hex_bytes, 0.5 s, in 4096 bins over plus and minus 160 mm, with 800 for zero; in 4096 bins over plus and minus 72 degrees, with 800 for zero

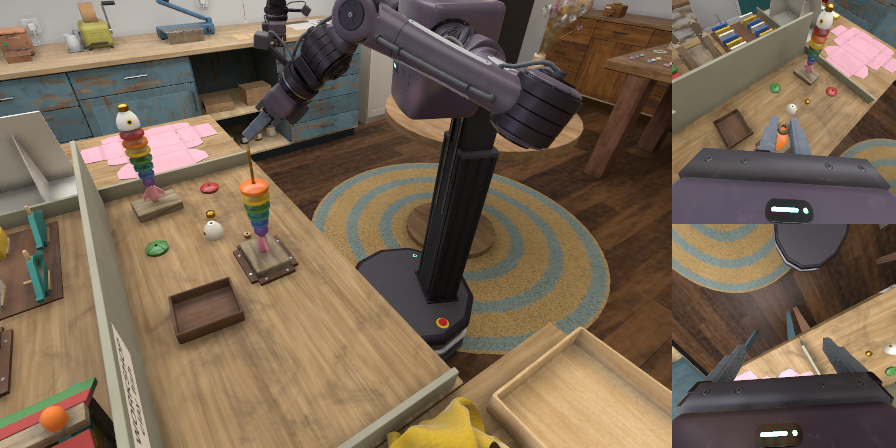R -173 318 1225, -1 100 0, 12 1 -99, 110. L -159 297 674, -70 70 16, 22 0 98, 16. Camera 626, 0 61 79, 100 0 0

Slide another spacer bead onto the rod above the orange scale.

80280080080080080000080C77384B7F7802802E24
